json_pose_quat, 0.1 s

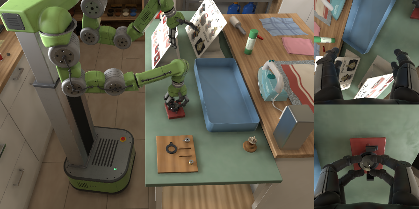R 523 -38 44, -1 -1 -100, -95 -31 1, 16, tips 18 -16 131, 18 15 131, -18 14 130, -18 -13 130. L 537 244 289, 50 5 -87, -72 -53 -45, 126, tips 18 74 147, 18 -74 147, -18 -74 147, -18 74 147. Camera 535 -984 1026, -8 69 -72, 99 12 0
{"right": {"position": [0.523, -0.038, 0.044], "rotation": [0.008, 0.811, -0.586, -0.001], "gripper": 0.016, "thumb": [0.018, -0.016, 0.131], "index": [0.018, 0.015, 0.131], "middle": [-0.018, 0.014, 0.130], "ring": [-0.018, -0.013, 0.130]}, "left": {"position": [0.537, 0.244, 0.289], "rotation": [0.147, -0.847, 0.464, -0.214], "gripper": 0.126, "thumb": [0.018, 0.074, 0.147], "index": [0.018, -0.074, 0.147], "middle": [-0.018, -0.074, 0.147], "ring": [-0.018, 0.074, 0.147]}}

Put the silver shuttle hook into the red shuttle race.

{"right": {"position": [0.523, -0.038, 0.040], "rotation": [0.007, 0.811, -0.586, -0.001], "gripper": 0.001, "thumb": [0.018, -0.013, 0.129], "index": [0.018, 0.009, 0.127], "middle": [-0.018, 0.010, 0.128], "ring": [-0.018, -0.009, 0.128]}}
